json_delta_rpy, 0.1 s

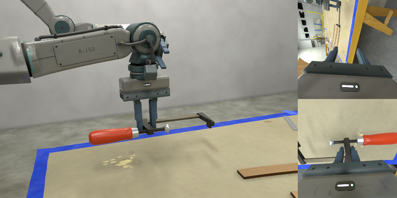R 434 -438 85, 0 -1 -100, -100 7 0, 22. L 660 -39 185, -4 -88 -47, -1 47 -88, 59. Camera 224 -1053 330, 32 91 -26, 94 -35 -5

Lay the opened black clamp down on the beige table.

{"right": {"position": {"x": -0.8, "y": -3.7, "z": -13.1}, "rotation": {"roll": -0.3, "pitch": -0.1, "yaw": 0.0}, "grip": 0.00}}
